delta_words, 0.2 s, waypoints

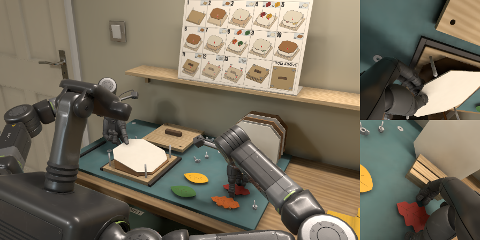R 163 551 800, 0 100 0, 49 0 87, 58, tips 15 10 125, 23 83 125, 6 83 125, -10 40 66, -21 39 60. L -190 505 1004, 45 25 -86, 20 -96 -18, 0, tips 15 -42 124, 23 -54 125, 6 -53 125, -10 -43 56, -22 -42 51. Base. Camera 578, 0 39 92, 100 1 0

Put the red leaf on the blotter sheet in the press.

R right 0 tipaway 0 close 9t500504500i500495500m499495500r500499500l500500499 L right 0 tipaway 0t500501500i500499500m500499500r500500500l501501501 B500500500
